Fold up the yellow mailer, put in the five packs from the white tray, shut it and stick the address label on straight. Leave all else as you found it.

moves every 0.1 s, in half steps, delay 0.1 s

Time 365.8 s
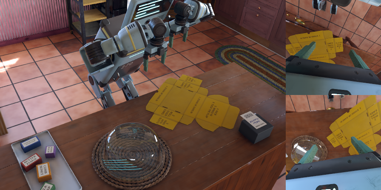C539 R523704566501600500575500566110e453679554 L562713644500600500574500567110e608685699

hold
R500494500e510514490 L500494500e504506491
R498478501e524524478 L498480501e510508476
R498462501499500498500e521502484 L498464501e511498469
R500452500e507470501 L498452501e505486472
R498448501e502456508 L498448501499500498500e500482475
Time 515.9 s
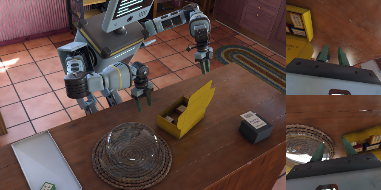C539 R507748532514598484575500566059e428692503 L599729595525594477568500573030e584681684

R400500458500524500500e392516497
R400500458499524503500e394514505
R402500457499522503500e390522511
R404502452501522502500e391528520
R408504443501524502500
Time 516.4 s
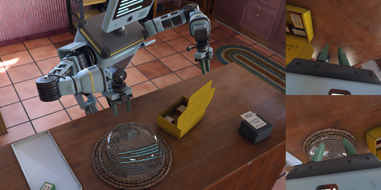C539 R482747521511598482586500551059e404697504 L599729595525594477568500573030e584681684

R416504432498524501500
R427506423498522501500
R436508414498522501500
R438510411498522501500
R438510411500524500500
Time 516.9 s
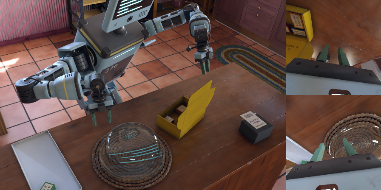C539 R460749502507598480595499531059e380707512 L599729595525594477568500573030e584681684

R438508411500524500500
R438508411498522501500
R440508410498522501500
R440508410498524501500
R440508410498524501500
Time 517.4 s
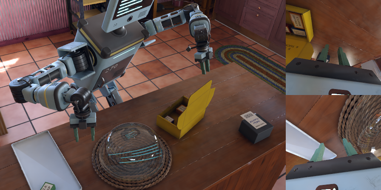C539 R443752478502598479600499509059e371711518 L599729595525594477568500573030e584681684

R438510411500522500500
R438508411500522500500
R441508411498522501500
R440508410498522501500
R441510411498522501500
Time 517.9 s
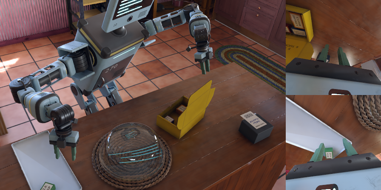C539 R425754453498598480599500487059e371711517 L599729595525594477568500574030e584681684

R445508414498516501500
R450508420498508501500e534486479 Le499500498
R463506440
R478500464
R491500484
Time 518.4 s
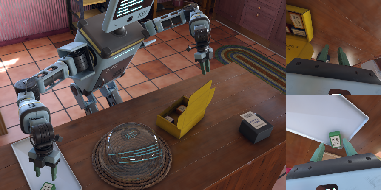C539 R410756432495598480597500475059e379709512 L599729595525594477568500574030e584681684

hold
hold
hold
R504522486500506500500
R509542475500510500500
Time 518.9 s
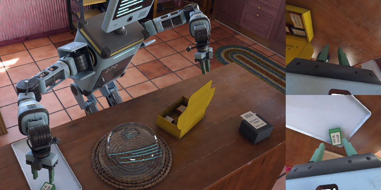C539 R409757430495598480597500475059e382708511 L599729595525594477568500573030e584681684

R510552476500508500500
R505552484500504500497
R500544491500502500496
R500534496
R499520498499500498497
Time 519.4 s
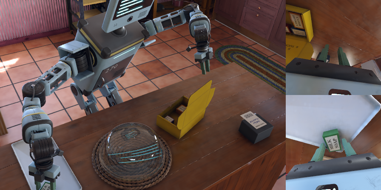C539 R411770425493598480595500470055e388711508 L599729595525594477568500574030e584681684

hold
R500500500500500500497
hold
hold
hold
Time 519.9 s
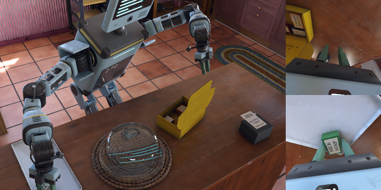C539 R411771425494598480595500470049e388711508 L599729595525594477568500574030e584681684

R500500500500500500497
R500500500500500500496
hold
R500500500500500500497
hold
R500500500500500500496
R500486500500500500509
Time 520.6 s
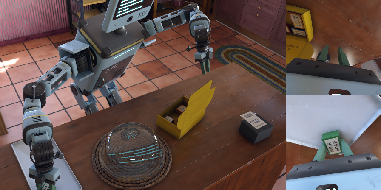C539 R411771425494598480595500470045e387711508 L599729595525594477568500574030e584681684

R500462500
R500444500
R500438500
R500452500e500482500
hold
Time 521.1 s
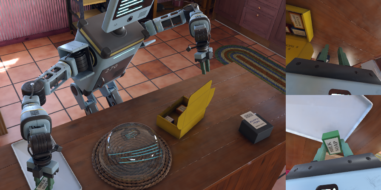C539 R411760425494598480595499470045e387709508 L599729595525594477568500574030e584681684

R500496500
hold
hold
hold
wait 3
R521494534500490500500
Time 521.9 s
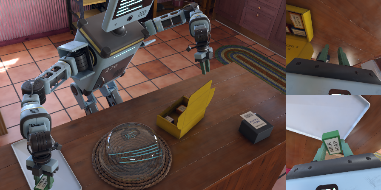C539 R411758425494598480595500470045e387707508 L599729595525594477568500573030e584680684

R541490569500482500500
R550486584500478500500
R555486589500478500500
R557488590500478500500
R558488591502476499500
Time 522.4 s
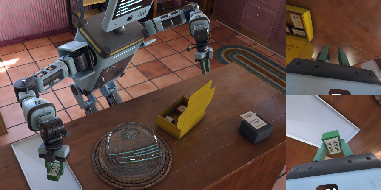C539 R421756442497598479599500485045e376709514 L599729595525594477568500574030e584680684

R559488593502476499500
R558488591502476499500
R558488591502476499500
R558488591502476499500
R559488593500476500500
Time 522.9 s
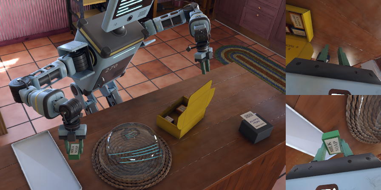C539 R437753466502598479600500507045e371711518 L599729595525594477568500574030e584680684

R559488593501476502500
R558488591503476501500
R558488591502476499500
R559488593502476499500
R558488591502476499500e538476477 Le498500501
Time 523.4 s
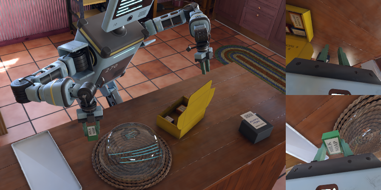C539 R454749493507598480595500531045e376709514 L599729595525594477568500574030e584680684

R560490590502476499500
R566486594500476500500
R576490582500476500500
R584496564502476499500e590460470
R593498555502476499500e599456474
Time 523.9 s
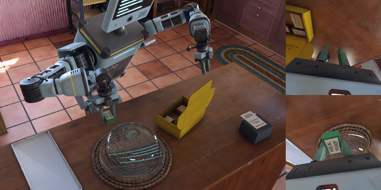C539 R470747515510598481587500549045e390702508 L599729595526594477568500574030e583680684

R598498547502476499500
R598500543502476499500
R598500543500476500500
R600500542500478500500
R600500539501482497500e605486509
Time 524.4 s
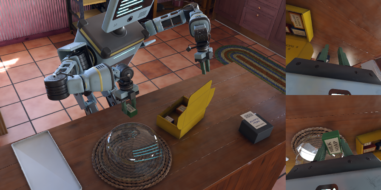C539 R496747528514598485573500568045e419693503 L599729595525594477568500574030e583680684

R600502535501488497500e603486518
R600504530e601490523
R602506525
R604508521
R605508518
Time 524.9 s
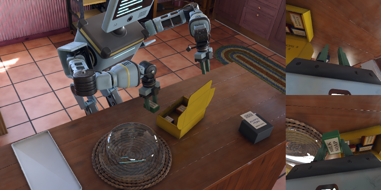C539 R525748537515598486567500574045e448690508 L599729595525594477568500574030e583680684

R607508517
R607508517e589510552
R602508516e582512556
R571506510e557508542
R529504503500500500500
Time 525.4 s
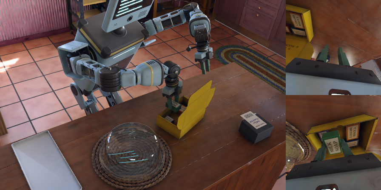C539 R554750542515598486567500574045e474693521 L599729595526594477568500574030e583680684

hold
hold
hold
hold
R500522500
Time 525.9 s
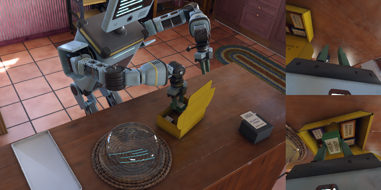C539 R557750542516598486567500574045e476694523 L599729595525594477568500573030e583680684

R499546498
R499558498
R498556501
R498554501
R498550501e504520500
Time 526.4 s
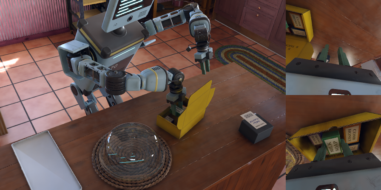C539 R557762542515598486567500574045e477700523 L599729595525594477568500573030e583680684

R500540500
R501528502502500499510
R500516500500500500508
hold
hold
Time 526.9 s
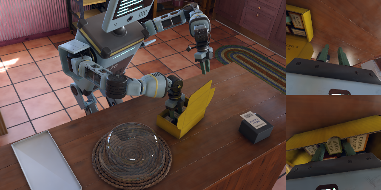C539 R557771542516598486567500575055e478705522 L599729595525594477568500574030e583680684

hold
hold
R499456498 L503502494500512500500
R498412496 L507502487501524502500
R493398490e485444497 L507502487501530502500
R484408483500498500477e476448493 L507502487500530500500
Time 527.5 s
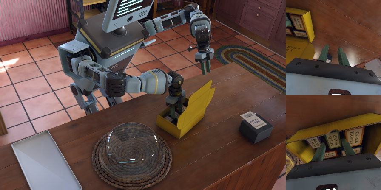C539 R557762542516598486567500574053e477700522 L600729594523594475574500567030e584681684

R480430475499486498500 L507502487502530499500
R478460471501472497500 L507502487502528499500
R476478468501466497500 L508502485500528500500
R475484466499466498500 L508502485500530500500
R473488467499464498500 L507502487503530501500
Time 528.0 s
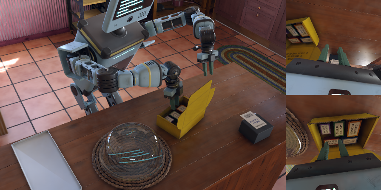C539 R551746535519597489553499585030e468693517 L602730590515594470590499544030e585684682

R473490467501464497500 L507502487502530499500
R472490465501464497500e458500477 L506502486500528500500
R473490467499464498500e459504479 L508502485500528500500
R476490468499464498500e463508481 L506502486502530499500
R475492466499464498500e464508483 L507504487503530501500
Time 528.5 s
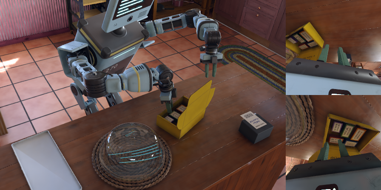C539 R544742526524597497521498598030e456694510 L604730587506595468599499517030e586687678

R472488465501466497500 L506502486501528502500
R472488465501466497500 L506502486500528500500
R473488467498464496500 L503500485502530499500
R473492467499464498500 L504502486502530499500e499500473
R473490467501464497500 L506500486500528500500e498500476
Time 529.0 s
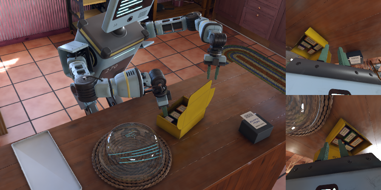C539 R536740517526597505487498599030e446697506 L606731583497595469599499488030e587689672

R475490466499464498500 L505502484500528500500e499506473
R475490466499464498500 L503502485502530499500e497504470
R478490467499464498500 L503502485502530499500
R482490462499466498500 L503502485500528500500
R493488461501466497500 L504502486502528499500
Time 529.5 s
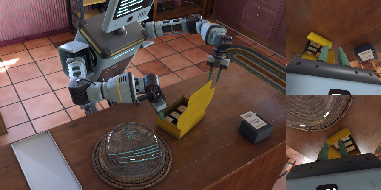C539 R529737508524596514454498589030e440699504 L607731579489595472592499461030e586690664

R510490463501464497500 L504500486503530501500
R525492466499464498500 L504500482501528502500
R546494466499472498500e567490523 L504504478500526500500
R560494468499482498500 L505504472502522499500
R561494470499490498500 L508502460502512499500
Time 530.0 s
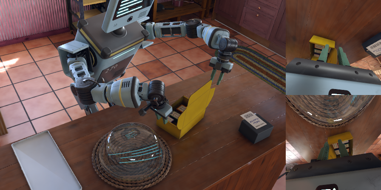C539 R534734498520595522429499570030e450699507 L608732574481595477578500438030e584692654

R556496472 L510502447
R540498481 L508504455
R519498492 L504502478
R504498498 L501498497499500498500
hold
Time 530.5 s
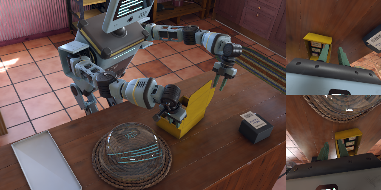C539 R545733492520595523425499567030e469697517 L610732564480596479575501433030e578694638

hold
R515502515 L485502485501498502500
R529504532501500502500 L469504471
R533504541 L460504467501498502500e489494488
R529504537 L465504473500496500500
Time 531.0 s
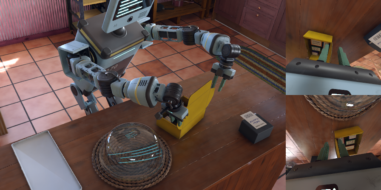C539 R548733496519595523425499567030e471698518 L606732561480596479575501434030e577694636

R519502522 L479500482
hold
L500500500
R500498500500500500470 L500500500501500502470
hold
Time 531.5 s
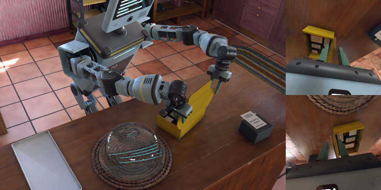C539 R553733500519596523425499567030e474698521 L601733557480596479576501435030e576693635

R500500500 L500500500500500500500
hold
hold
hold
R499502498500504500500 L498500501500498500500
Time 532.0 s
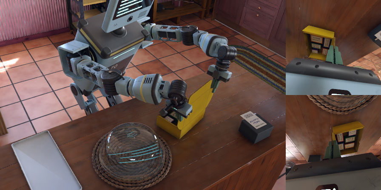C539 R553733501519596523425499566002e474698521 L601733557480596479576502435002e576693634

R496500502499516498500 L496500505499486498500
R492500506497528499500 L490500507498472496500
R490500510498534496500e446494463 L487502509495464496500
R489500513498536496500 L485502510496464497500
R489500513499536498500 L484502509496464497500
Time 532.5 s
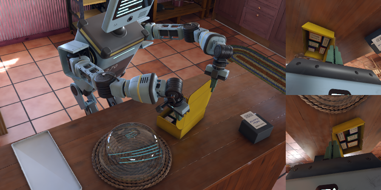C539 R551733503525595516440502580002e463697513 L599733558488596473589498454002e581691645

R491500512501536497500 L483502507495464498500e511484537
R491500514501536497500 L483502507495466498500e506480533
R491500514501536497500 L485502506495466498500
R491500514501534497500 L484502504495466498500
R491500514501534497500 L484504504493464499500
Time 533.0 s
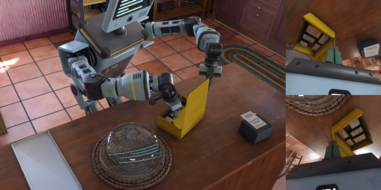C539 R549734506532594506467505594002e455696509 L595733560499595468598495483002e582687653

R494500514501536497500 L483504502492464498500
R494500514500536496500 L483504502492466498500
R494500514500536496500e488484499 L482504501492466498500e495478512
R496500514503534496500e492480502 L482504501490466499500
R497502515503534496500e499488503 L482506501489466497500
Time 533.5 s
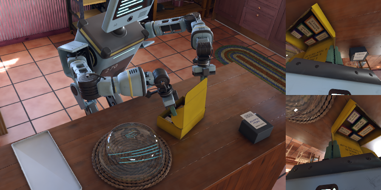C539 R547734510538592493499508600002e450694508 L591734561513593464598493517002e582683657

R495502516502534495500e498494501 L482506501489466497500
R495504516503534494500e498494501 L481506499488466495500
R497504515503534494500e502490504 L481508499486466496500
R498504517503534494500 L481510499486468496500
R496504518503534494500 L481510499484468495500
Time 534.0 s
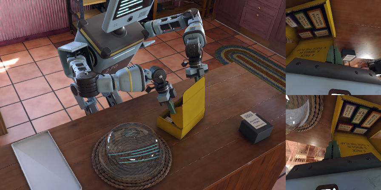C539 R547736514543588479531508595002e448691508 L586735561528589463587494549002e580678657

R496506518504534491500 L481510499484468495500
R496506518504532491500 L481512499483470493500e489484488
R498506517506532490500 L481514499481470494500
R497506515506530490500 L482516501479472491500
R495510516505528488500 L482522505475482484500
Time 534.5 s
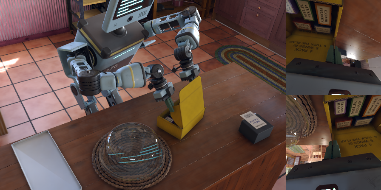C539 R547737518546581463559504581002e450690509 L582737561542582461567500574002e577674654

R493514517504526486500 L482528509474490477500
R489518517499518485500e502504499 L483534511474496473500
R485522515492510481500e498508496 L484536513474498473500e504520482
R482524512488504482500e497516495 L485540510476500472500e505526475
R481528510486502483500e499522494 L487540509479502473500e505538468
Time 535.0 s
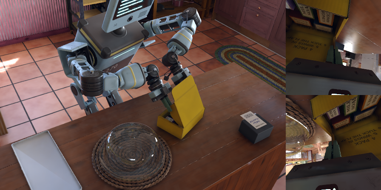C539 R545742523555563446573495568002e453693509 L577743564563558448560507580002e577677650

R482530509486500483500e503526496 L490542507479502473500e508548464
R485530510486500483500e507528496 L494540506481502476500e509558466
R487532509484500483500e511532499 L497530504488502486500
R490530507485498485500e512530501
R497518504490498490500
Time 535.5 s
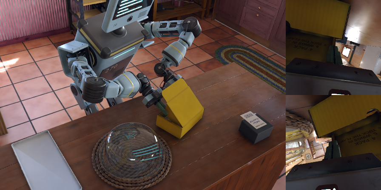C539 R541748525566540436571493570002e455701508 L575749566572532439563506577002e579687643

hold
hold
hold
R503498501494500492511
hold
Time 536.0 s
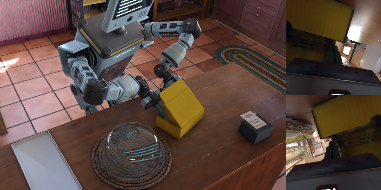C539 R540751526567538436571493570002e455702508 L575750566573531438563507577002e579687643

R502500499
R502502499 L501508502
R497498504
R472486529
R442472549e495488498
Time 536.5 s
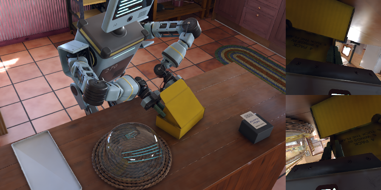C539 R540751526568534435571493571013e456703508 L575749566572532439563507578002e579687643

R426472524e467482488
R428476484501500502500e434478479
R452460467507500512500e419460480 Le502504504
R481436469513498520500e422440490
R497422474518496525500e429436499
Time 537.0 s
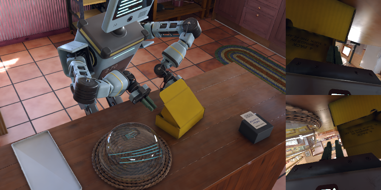C539 R524743528567538436570494571013e444697505 L575750566572532438563507577002e579687644

R501424477520496525500e442444506
R510426485519496524500e465446512
R524432498519496524540e498450517
R543456525520496525540e539458522
R556482545520496525540e570466528
